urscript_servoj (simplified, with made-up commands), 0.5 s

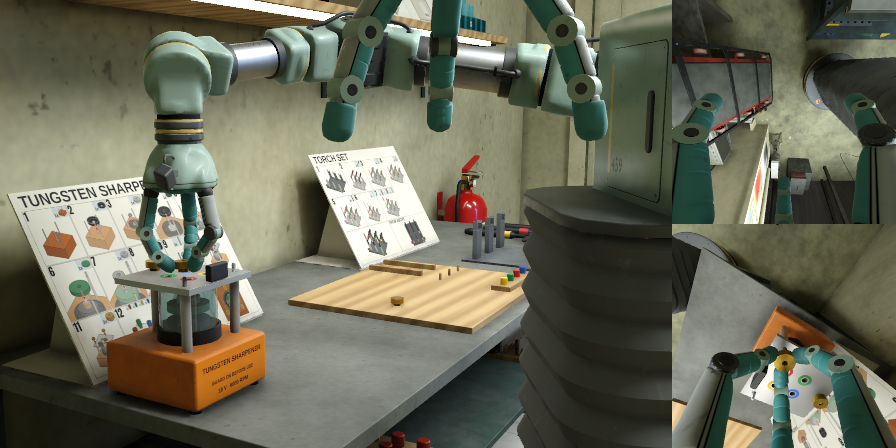R joints 100 15 -107 61 -104 98 -137, 622 -113 196, 0 0 -100, 87 -49 0, 18, tips 0 -16 145, 13 11 146, -17 5 146. L joints -10 125 28 117 -86 105 -86, 346 359 386, 0 0 -100, 0 -100 0, 142, tips 0 82 147, 71 -41 147, -71 -41 147. Torso joints 443. Base. Camera 411 849 397, 2 -99 -16, -100 -2 0
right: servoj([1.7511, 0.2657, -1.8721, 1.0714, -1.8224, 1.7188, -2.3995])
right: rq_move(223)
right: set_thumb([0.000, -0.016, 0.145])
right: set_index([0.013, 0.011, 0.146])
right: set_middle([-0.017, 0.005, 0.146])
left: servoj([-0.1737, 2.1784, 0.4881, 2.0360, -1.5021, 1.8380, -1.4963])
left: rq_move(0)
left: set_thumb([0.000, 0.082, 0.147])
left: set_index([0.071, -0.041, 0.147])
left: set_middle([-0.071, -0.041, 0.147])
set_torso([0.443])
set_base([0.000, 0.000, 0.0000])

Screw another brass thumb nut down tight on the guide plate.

right: servoj([1.7336, 0.2678, -1.8718, 1.0787, -1.8279, 1.7003, -2.3846])
right: rq_move(251)
right: set_thumb([0.001, -0.006, 0.140])
right: set_index([-0.003, 0.001, 0.136])
right: set_middle([0.000, 0.000, 0.138])
